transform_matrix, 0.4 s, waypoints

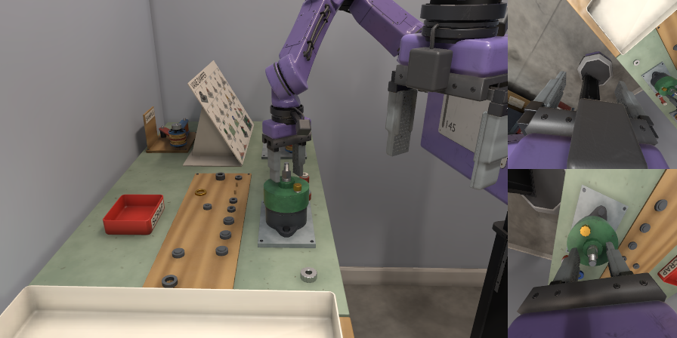R 442 -153 127, 0 0 -100, 94 34 0, 50. L 374 282 333, 0 0 -100, 38 -92 0, 94. Base. Camera 616 648 500, -11 -91 -41, -99 14 -3
right matrix: -0.340 0.941 -0.002 0.442 0.941 0.340 -0.002 -0.153 -0.001 -0.003 -1.000 0.127; gripper: 0.050
left matrix: 0.924 0.383 -0.001 0.374 0.383 -0.924 0.004 0.282 0.001 -0.004 -1.000 0.333; gripper: 0.094
base: 0.000 0.000 0.000

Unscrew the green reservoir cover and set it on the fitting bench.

right matrix: -0.212 0.977 -0.003 0.441 0.977 0.212 -0.001 -0.154 0.000 -0.003 -1.000 0.110
left matrix: 0.924 0.383 -0.001 0.374 0.383 -0.924 0.004 0.282 0.001 -0.004 -1.000 0.332
